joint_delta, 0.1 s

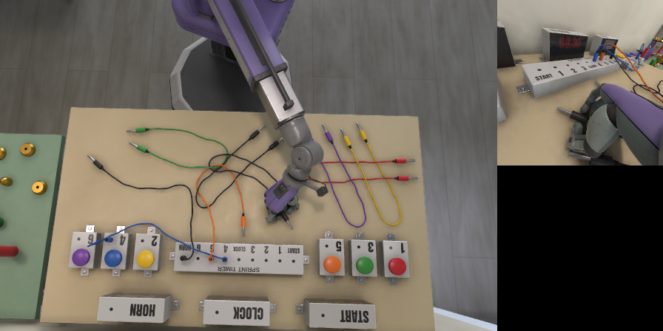R joints -49 83 100 -41 -62 107, 578 445 -2, 26 33 -91, 80 -60 0, 7, tips 18 29 104, 18 67 105, 6 36 86, -9 31 78, -18 32 70. Torso joints 528. Base. Camera 718 388 1120, -21 -9 -97, -38 92 0

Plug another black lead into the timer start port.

R500498500499502501494t500504500i501495499m500500500r500500499l501500501
